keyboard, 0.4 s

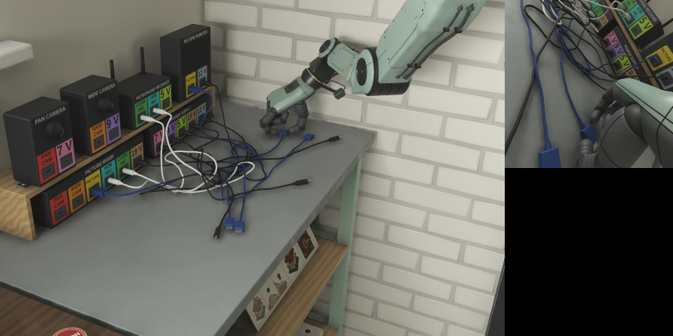R 100 704 1571, -5 98 21, -97 0 -23, 17, tips 22 31 129, 23 82 130, 8 52 84, -14 51 74. Base. Camera 707, 1 46 89, 100 -2 0

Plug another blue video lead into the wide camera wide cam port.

> r21 x1 middle 0 1 3 ring 0 -1 4
